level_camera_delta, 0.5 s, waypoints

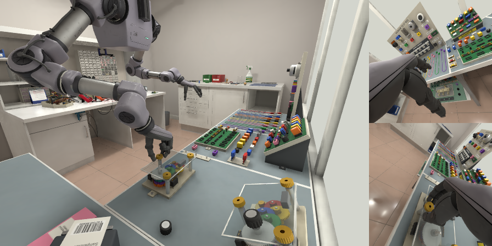R -99 306 546, -1 100 -2, 66 2 75, 29, tips 15 25 124, 22 68 125, 5 69 125, -11 40 65, -27 38 58. L 57 202 1205, 23 97 -5, -95 24 22, 96, tips 15 12 123, 26 -105 124, 5 -106 125, -16 -106 122, -40 -102 103. Base. Camera 391, 0 31 95, 100 1 0

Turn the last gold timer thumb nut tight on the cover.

R501498500502387500478t500507500i499494501m500493500r500500500l500500500 L500500500 B500500500
